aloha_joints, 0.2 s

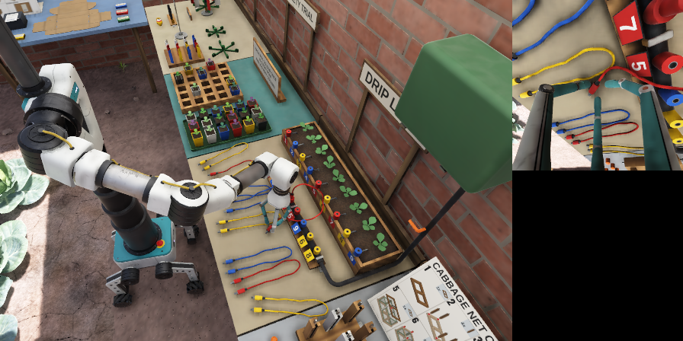R joints 73 29 -98 68 81 -81 89, 629 -253 27, -15 -14 -98, 68 -73 0, 33, tips 0 -23 200, 20 12 199, -20 12 199. Torso joints 427. Base. Camera 469 -840 1156, 10 61 -79, 98 -18 -1
[1.270, 0.501, -1.705, 1.186, 1.409, -1.413, 1.555, 0.19, 0.000, -0.023, 0.200, 0.020, 0.012, 0.199, -0.020, 0.012, 0.199, 0.427, 0.000, 0.000, 0.000]

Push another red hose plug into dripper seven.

[1.247, 0.494, -1.708, 1.165, 1.396, -1.389, 1.548, 0.19, 0.000, -0.023, 0.200, 0.020, 0.012, 0.200, -0.020, 0.012, 0.200, 0.427, 0.000, 0.000, -0.001]
